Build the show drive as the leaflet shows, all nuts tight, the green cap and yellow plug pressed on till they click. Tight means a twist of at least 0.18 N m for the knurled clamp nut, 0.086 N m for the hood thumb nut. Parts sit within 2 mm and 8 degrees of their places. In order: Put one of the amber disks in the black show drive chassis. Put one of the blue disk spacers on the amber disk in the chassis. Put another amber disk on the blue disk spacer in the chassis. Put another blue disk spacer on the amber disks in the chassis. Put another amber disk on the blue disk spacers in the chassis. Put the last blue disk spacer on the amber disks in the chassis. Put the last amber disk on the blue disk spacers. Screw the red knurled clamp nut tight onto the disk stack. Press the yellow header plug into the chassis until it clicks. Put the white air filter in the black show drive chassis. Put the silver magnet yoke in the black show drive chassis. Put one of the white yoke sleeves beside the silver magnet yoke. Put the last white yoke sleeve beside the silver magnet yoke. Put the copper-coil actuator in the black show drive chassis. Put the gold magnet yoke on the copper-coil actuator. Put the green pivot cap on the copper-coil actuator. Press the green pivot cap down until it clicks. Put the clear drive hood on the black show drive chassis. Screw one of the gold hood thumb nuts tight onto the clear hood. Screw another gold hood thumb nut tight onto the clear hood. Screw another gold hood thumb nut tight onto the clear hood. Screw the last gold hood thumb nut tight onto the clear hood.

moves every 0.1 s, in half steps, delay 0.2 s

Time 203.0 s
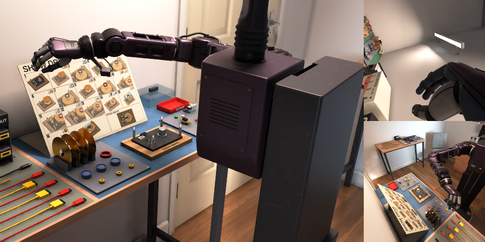C525 R412613556428569506442445440015t512525604i520553606m505553605r492534556l482533550e520604585

R574566544526488458500e530502512
R568552536522486464500e528502510
R562542528518486468500e524502508
R552530522514488474500e516506504
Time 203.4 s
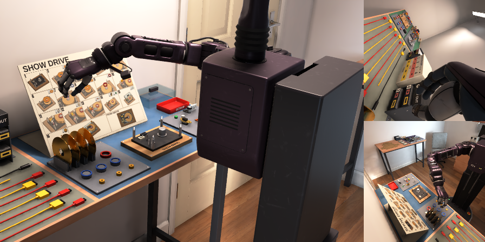C525 R428632567456589515429476434015t512525604i520553606m505553605r492534556l482533550e527607588

R542522514510490480500
R530514508508492486500
R516508504504496492500
hold
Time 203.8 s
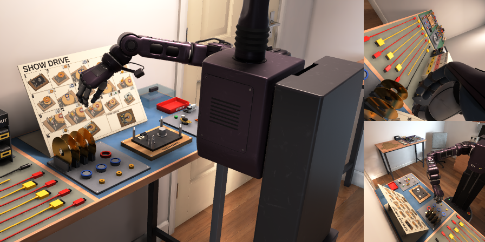C525 R440640573472594522433497426015t512525604i520553606m505553605r492534556l482533550e531607589

hold
R500498496
hold
hold
hold
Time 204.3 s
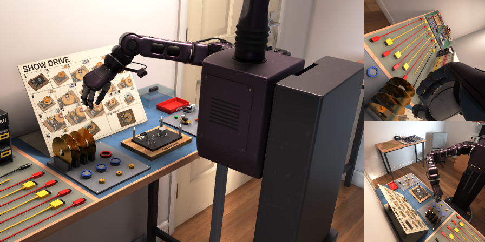C525 R442641573474594523434500425015t512525604i520553606m505553605r491534556l482533550e532607589

R494522502
R490544508
R486564512
R484566514
R488558510
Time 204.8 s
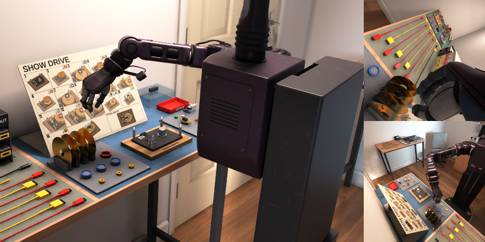C525 R441645574474594522434500425015t512525604i520553606m505553605r492534556l482533550e531609588

R494544504
R500524500
hold
hold
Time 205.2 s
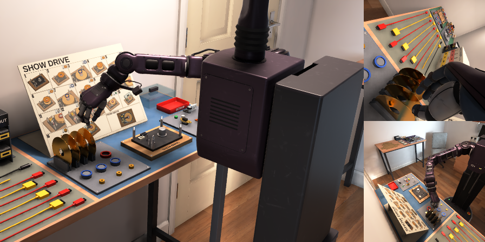C525 R438657577474594522434500425015t512525604i520553606m505553605r492534556l482533550e529615586

R500498496
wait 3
R500496496
hold
hold
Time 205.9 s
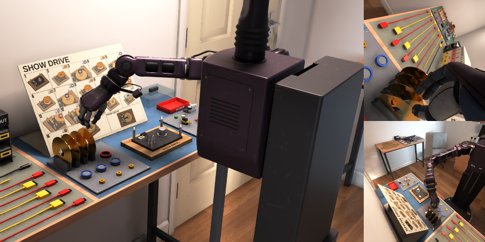C525 R438658577474594523434500425015t512525604i520553606m505553605r492534556l482533550e529616586

hold
R498514500
R496526504
R494532504
R494526504
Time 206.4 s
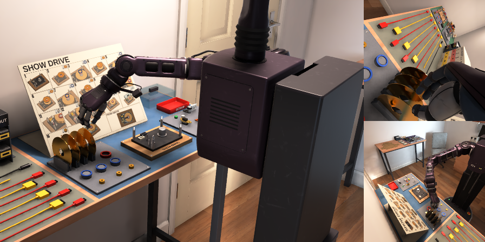C525 R438658577474594523434500425015t512525604i520553606m505553605r492534556l482533550e529616586

R494524504
R496520502
R496514500
hold
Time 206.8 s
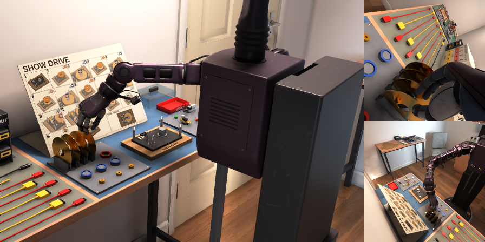C525 R437664578474594522434500425015t512525604i520553606m505553605r492534556l482533550e527619584

hold
Rm500501500
hold
Rt500504500i500494500m500495500
hold
Rt500504500i499493499m500495500
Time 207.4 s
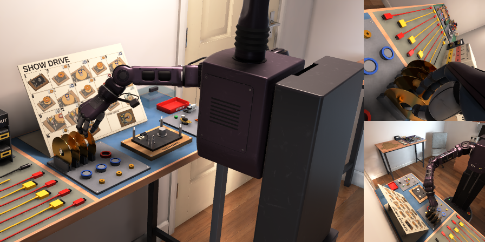C525 R436666578474594522434500425014t512526604i520552606m505552605r492534556l482533550e527620583

Rt500504500i499493499m500495500
R502498498t500504500m500495500
Rt500504500m500495500
Rt500504500i500499500
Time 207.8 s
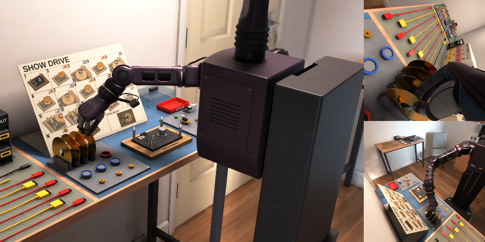C525 R436666578474594522434500425001t513531604i520544605m505545605r492534556l482533550e527620583

Rt501509496i499496498m500496497r500500499l500500499
Rt502519491i497490495m499492494r500500497l501500498
Rt504527486i496486493m499488492
Rt504525487l501500498
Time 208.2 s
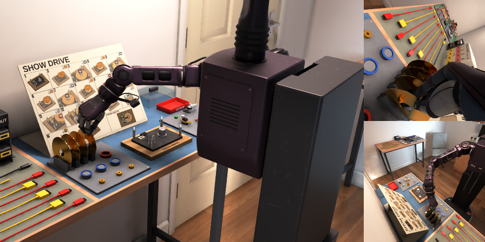C525 R436666578474594522434500425000t513533604i519543605m505543604r492534555l482533549e527620584

Rr500500498l501500498
Rr500500498
Rt503525487r500500498l500500498
hold
R500496498r500500498l500500498
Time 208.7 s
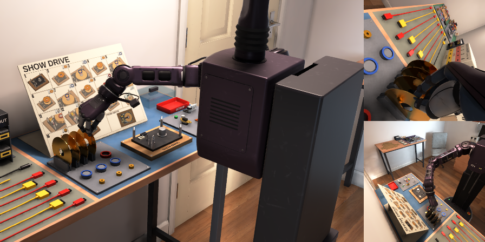C525 R436666578474594522434500425000t513534604i521542605m504542604r492533551l482533546e527620584

R500482498
R500464498
R500452496r500501498l500501499
R500452496
R500456496
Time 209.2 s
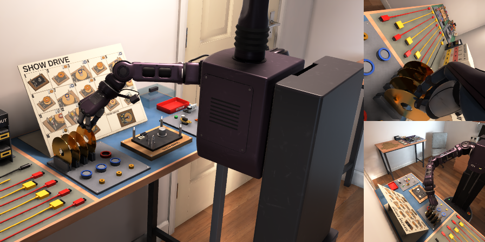C525 R436662579474594522434500425000t513534604i521542605m504542604r492533550l482533544e527618584

R502466496
R500478498
Ri494487493r500501499l500501499
hold
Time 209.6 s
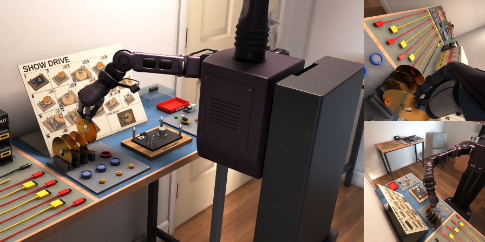C525 R436654578474594523434500425000t513534604i521541604m504542604r492534548l482534544e527614585

hold
R524502508516488500500e520488512
R550506518532474498500
R568506526544466498500i494486493r499501499
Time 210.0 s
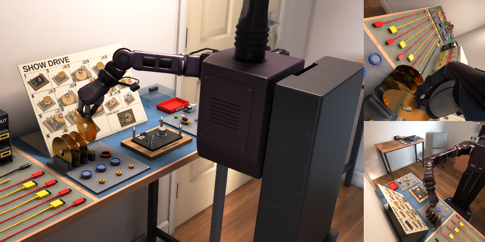C525 R437654579474593525435502424000t513534604i521541604m504542604r492535547l482535543e528613586

R570508526546464498500
R568508528546466500500
R570510528548464498500
R570508528546466498500
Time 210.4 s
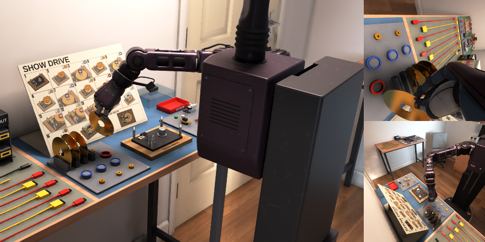C525 R449655585467584543453525415000t513534604i521541605m504542604r491536547l482535543e537611590

R570508528546466498500
R570508530546464498500
R570510530546464498500i495485491m501490494
R570510530546466498500
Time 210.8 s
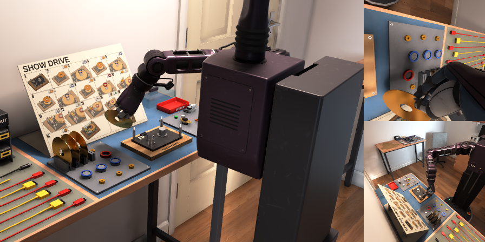C525 R465657593453565560476556421000t513534604i521541605m503542604r491536547l482535543e554608592

R570510532548466498500
R570508532546466498500i497486492m502488493
R570510532546464498500
R570510532546466498500
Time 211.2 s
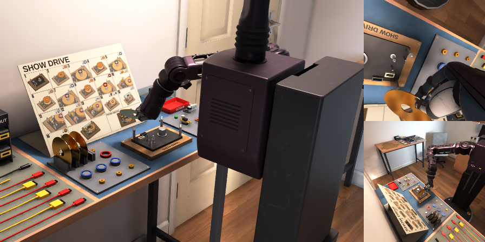C525 R478658600438545564494579439000t512534604i518542604m502542604r491536547l482535543e569606592

R570510534548466498500t503525487m500490495
R568510534546466500500
R568516534544466498500m499492496
R556526528538472498500
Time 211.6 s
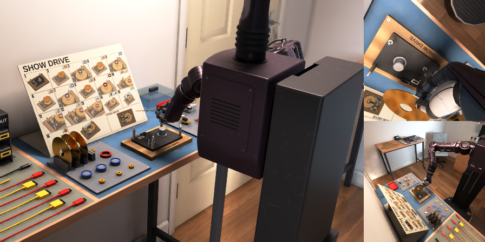C525 R490659606425527560505593464000t512534604i518542604m507542605r491536547l482535543e580604589

R540538520528480500500
R522548510516488500500i498486493m499490494
R508552502
R500552498
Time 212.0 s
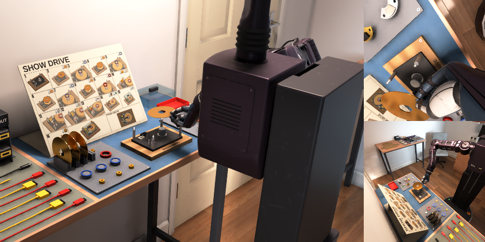C525 R501666611414514550510599490000t511534603i518541604m506543605r491536547l482535543e590602585

R498546498
R500528500
hold
R500500498t506525487i498487493
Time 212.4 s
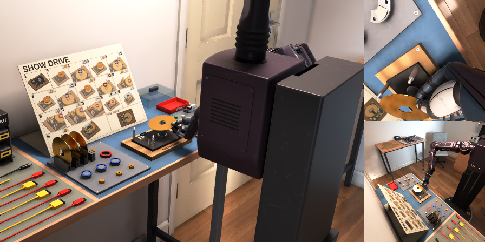C525 R501675611414514550510599490000t510534603i517541604m507543605r491536547l482535543e587606585

hold
hold
R498502498488500502500
R498506498478502504500m497488493
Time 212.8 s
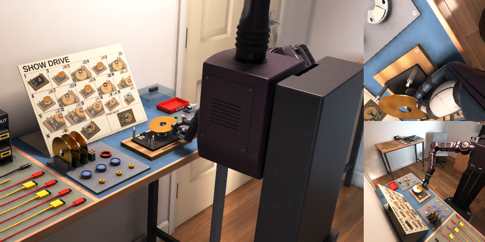C525 R501676611414514550510599490000t511534603i520540604m508544605r491536547l482535543e587606585

R498508498472504504500
R498508498476504504500
R498508498484502502500t508525487m501486492
R500510498
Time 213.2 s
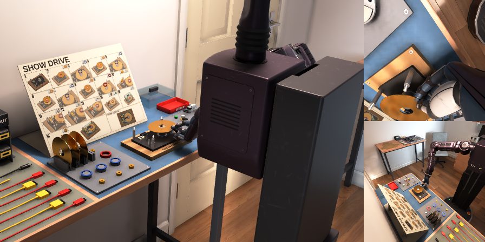C525 R501677611415519549508597476000t510534603i520540604m502544605r491536547l482535543e587605586

R500510498498500500500
R500510498
Rm498488493
hold
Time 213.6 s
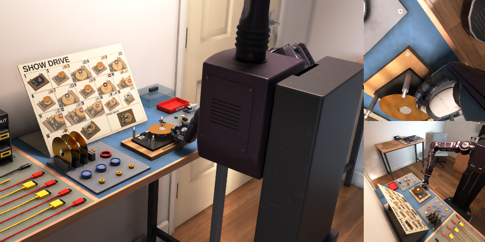C525 R501679611415521548507595471000t511534603i520540604m506544605r491536547l482535543e586606586

hold
hold
hold
R498500498
Rt508525486m497487492
